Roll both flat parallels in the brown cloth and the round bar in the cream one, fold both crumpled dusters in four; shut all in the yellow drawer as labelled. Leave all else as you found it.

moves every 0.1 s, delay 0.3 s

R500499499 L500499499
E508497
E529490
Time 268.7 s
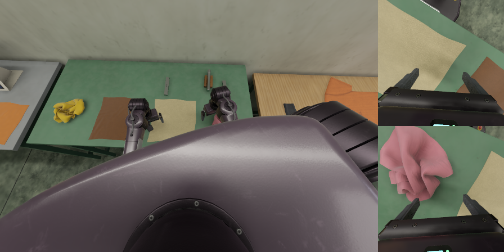C569 R535670334500600500407500464110e557618246 L448673321500600500407500464110e448620230 E480569

E559479
E591468
E619459
E639452
E649448
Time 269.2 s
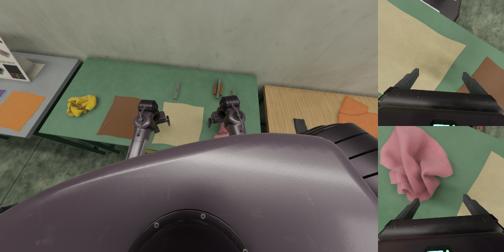C565 R555671324500600500401500485110e557619233 L466674329500600500401500485110e447621240 E492565

E648448
E637452
E616460
E587470
E552482
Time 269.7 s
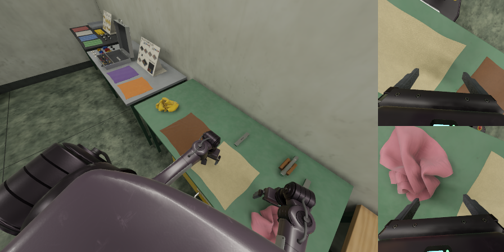C548 R601676250500600500423500564110e534623189 L547678320500600500423500564110e468625276 E540548

hold
hold
hold
hold
hold
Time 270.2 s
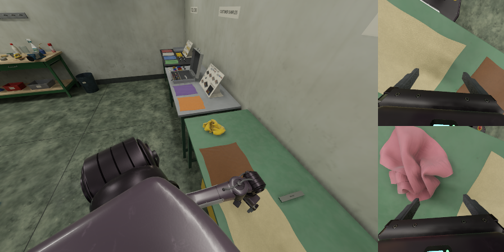C543 R602677225500600500441500581110e523625181 L566680306500600500441500581110e479627282 E554543

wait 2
E487498
E463494
E431489
E400485
E375481
E358478
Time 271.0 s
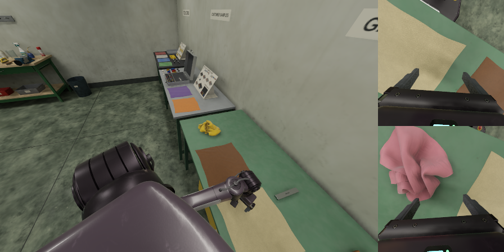C541 R602678243500600500427500568110e532625185 L551680316500600500427500568110e470627276 E544541

E350477
E353478
E367480
E390483
E421488
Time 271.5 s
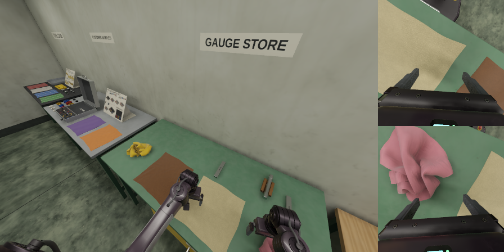C535 R571680303500600500400500505110e555627214 L485682327500600500400500505110e449629244 E503535

E454493
hold
hold
hold
hold
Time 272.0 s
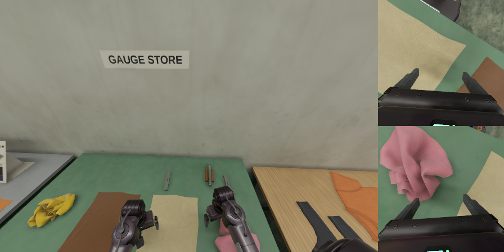C532 R535681325500600500407500464110e557629236 L447684311500600500407500464110e448630220 E479532

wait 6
R500498499 L500497499e505500503
R500495499 L500485499
L500475498
L500481499
hold
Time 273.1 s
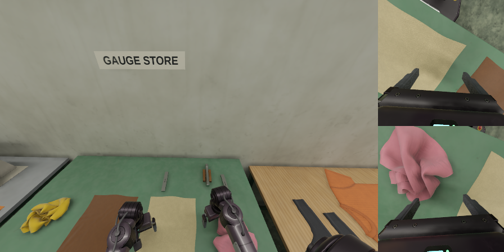C532 R534680325500600500407500463110e557629237 L447682310500600500407500463110e450630220 E479532

hold
hold
L500499499
hold
R500498498
hold
